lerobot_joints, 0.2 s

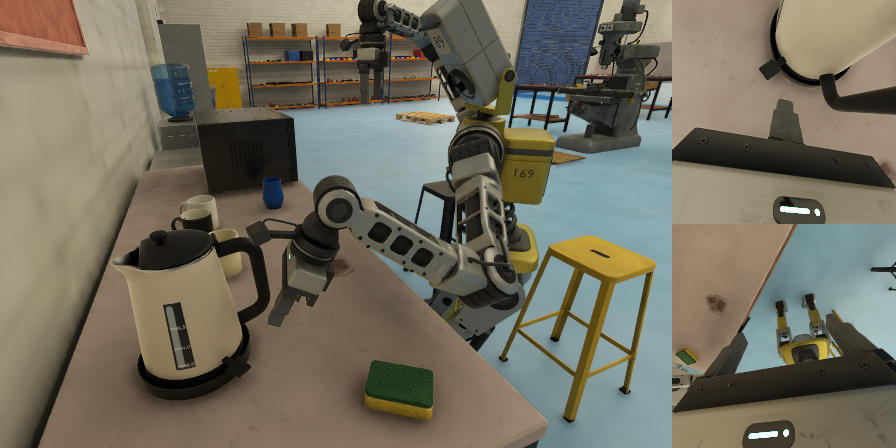R joints 150 1 -108 68 -30 101 -116, 338 40 369, 0 0 -100, 0 -100 0, 110. L joints -22 61 62 93 -121 97 1, 303 665 102, 41 22 -88, 49 -87 1, 0. Torso joints 399. Camera 49 1036 459, 34 -84 -42, -93 -37 -2
{"right_j1.pos": 149.7, "right_j2.pos": 0.7, "right_j3.pos": -107.7, "right_j4.pos": 68.3, "right_j5.pos": -29.5, "right_j6.pos": 100.7, "right_j7.pos": -116.4, "right_grip.pos": 100, "left_j1.pos": -21.8, "left_j2.pos": 61.1, "left_j3.pos": 62.4, "left_j4.pos": 93.1, "left_j5.pos": -120.9, "left_j6.pos": 96.9, "left_j7.pos": 1.5, "left_grip.pos": 0, "t1.pos": 399.2}

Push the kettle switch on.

{"right_j1.pos": 149.7, "right_j2.pos": 0.7, "right_j3.pos": -107.7, "right_j4.pos": 68.2, "right_j5.pos": -29.5, "right_j6.pos": 100.7, "right_j7.pos": -116.4, "right_grip.pos": 100, "left_j1.pos": -19.2, "left_j2.pos": 67.1, "left_j3.pos": 55.2, "left_j4.pos": 77.2, "left_j5.pos": -115.5, "left_j6.pos": 88.4, "left_j7.pos": -12.5, "left_grip.pos": 0, "t1.pos": 399.2}
